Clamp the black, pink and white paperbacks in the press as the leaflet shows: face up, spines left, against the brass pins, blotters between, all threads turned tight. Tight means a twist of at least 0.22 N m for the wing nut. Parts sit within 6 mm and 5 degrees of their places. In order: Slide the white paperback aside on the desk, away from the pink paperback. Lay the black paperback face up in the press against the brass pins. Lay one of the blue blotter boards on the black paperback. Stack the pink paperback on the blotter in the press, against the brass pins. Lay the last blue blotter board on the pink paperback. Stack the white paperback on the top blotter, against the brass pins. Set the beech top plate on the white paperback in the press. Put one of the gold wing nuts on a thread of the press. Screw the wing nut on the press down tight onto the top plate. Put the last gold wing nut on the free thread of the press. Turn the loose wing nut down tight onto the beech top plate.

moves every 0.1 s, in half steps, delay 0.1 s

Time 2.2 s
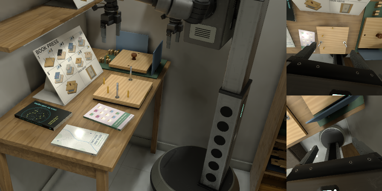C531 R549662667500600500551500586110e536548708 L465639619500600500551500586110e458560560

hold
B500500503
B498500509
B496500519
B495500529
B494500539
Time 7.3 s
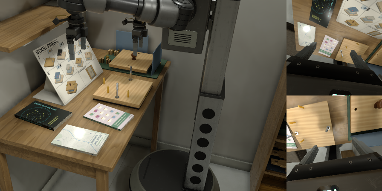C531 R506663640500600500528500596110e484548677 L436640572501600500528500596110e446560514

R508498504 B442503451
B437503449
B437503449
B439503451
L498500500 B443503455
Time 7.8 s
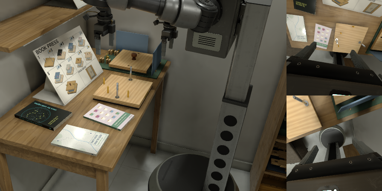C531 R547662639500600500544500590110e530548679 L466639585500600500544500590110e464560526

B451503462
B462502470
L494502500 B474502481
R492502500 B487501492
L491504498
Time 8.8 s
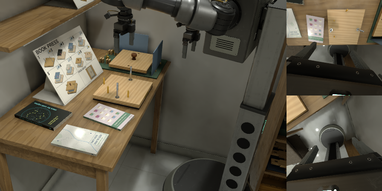C531 R568662635500600500553500585110e556548677 L483639589500600500553500585110e475560530

L477522494508496491460e499506473
L457540489514494483460e494534450
L443556483521492477460
L433566478524490474460
L429570477525488472460
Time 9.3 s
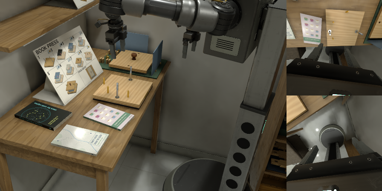C531 R568662635500600500553500585110e556548677 L472649586515598513547482587056e474569519

L425570478527488471460
L426570480527488471460
L426570480527488471500
L426568480527488471500
L431564478526488474500
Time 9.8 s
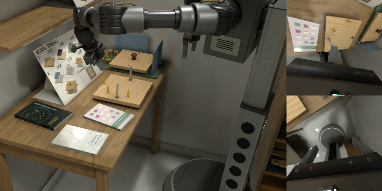C531 R568662635500600500553500585110e556548677 L456665581534588534531455584000e474582514

L438562478522488477500
L446558470520482482500e505558561
L454554461519476488500
L466552447516468491500
L474550437513464494500
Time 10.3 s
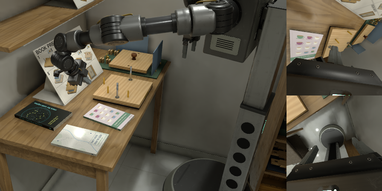C531 R568663636500600500553500585110e556548677 L441681572540572557508435576000e475600525

L476548432512460497500
L478546431512460499500
L478546431512460499500
L479544433512460499500
L486540435509460502500
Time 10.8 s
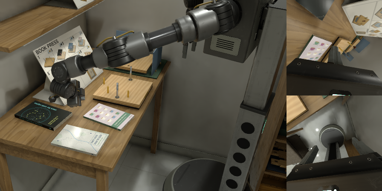C531 R568662635500600500553500585110e556548677 L435692555519564574482428567000e481612508

L492534436503460503500
L499522438500462506500
L502512441496460509500
L504504443493460510500e585518369
L507502444493460510500
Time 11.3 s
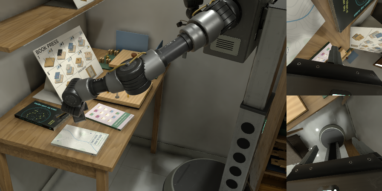C531 R568662635500600500553500585110e556548677 L435699539490566575464428559000e498621478

L509504445493460510500
L509506445495460510500
L509506445495462510500
L509508443495462510500
L511506443493460510500
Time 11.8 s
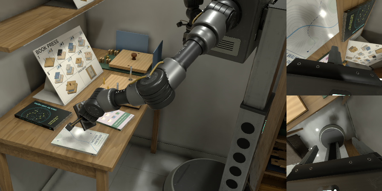C531 R568662635500600500553500585110e556548677 L437700525461568562452427549000e513619460

L512508440493460510500
L511506443493462510500
L509508443495464510500
L508506454496470507500
L508506469495480506500
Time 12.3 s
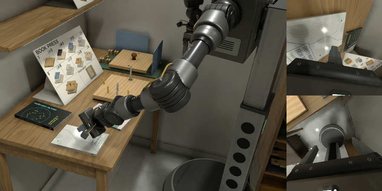C531 R568662635500600500553500585110e556548677 L439702511439567543444426537000e522616452

L504502484497488503500
hold
L500500500
L500500500
hold
L500504500
L498516501
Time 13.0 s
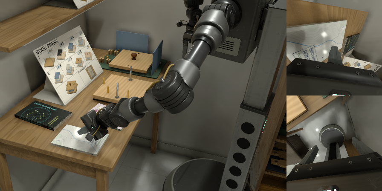C531 R568662635500600500553500585110e556548677 L440702509436567539443426535000e523616452

L499528502
L499532502
L498530501
L498518501
L499508498
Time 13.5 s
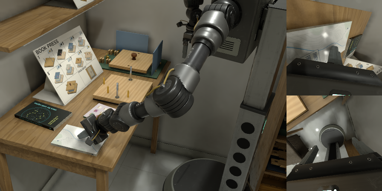C531 R568662635500600500553500585110e556548677 L439708509436567539443425535000e524622454

L498508492e494496502
L492508479
L484506459
L480508443
L475508436
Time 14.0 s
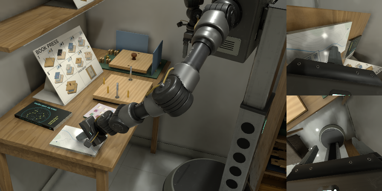C531 R568662636500600500553500585110e556548677 L437708505436566539444425535000e523621454

L472508437
L465506450498504499500
L456506469498506499500
L443506491499510498500
L438508509499512498500
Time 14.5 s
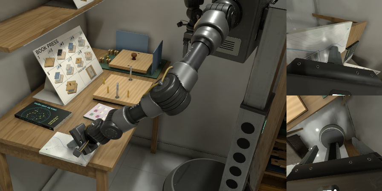C531 R568662635500600500553500585110e556548677 L429708494437566541445425537000e519622457

L435508519498512499500
L434508523498512499500
L438508522499514498500
L444508522499512498500
L457508517500508500500
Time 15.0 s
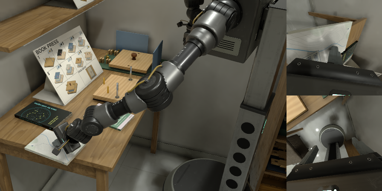C531 R568662635500600500553500585110e556548676 L413708498443567548449425543000e505626473

L472506512500506500500
L487506506
hold
hold
L499496502
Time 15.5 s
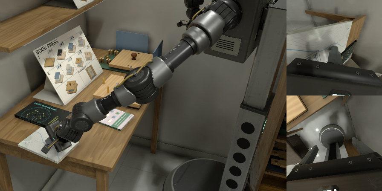C531 R568662635500600500553500585110e556548677 L408708500444566550451425544000e500627480

L500484506
L497466520499500502500
L494452537
L492454565500500506500
L488468587502502506500e499496502
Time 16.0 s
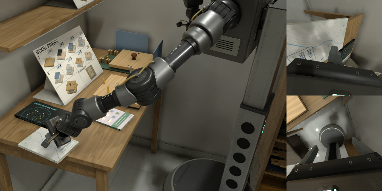C531 R568662635500600500553500585110e556548677 L408703504444566550451425545000e502624474

L485484600502504506500
L480492606504504505500
L480502606503506503500
L480506604505506503500
L478510598504508501500
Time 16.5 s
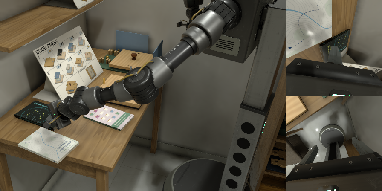C531 R568662635500600500553500585110e556548677 L403699530443563553456422545000e498628484

L480514589506508500500
L484510567504506501500
L492508544502504501500
L495502520
hold
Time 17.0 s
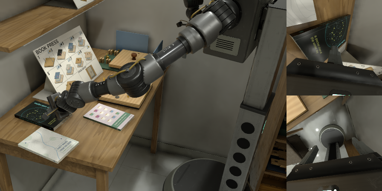C531 R568662635500600500553500585110e556548677 L399701548445560558459420544000e493630497

hold
hold
hold
L500512500
L500526500501500498500
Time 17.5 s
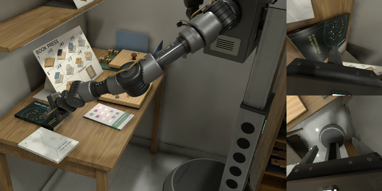C531 R568662635500600500553500585110e556548677 L399702548445560558459420544000e493631498

L501532502
L502530499
L511520495500498500500
L525510486
L552510472
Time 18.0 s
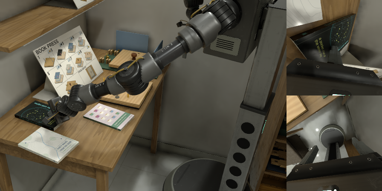C531 R568662636500600500553500585110e556548677 L400707548445560559459420543000e492632503

L576510459498502499500e556510392
L589508454
L596508451
L598508451
L598508451499504496500
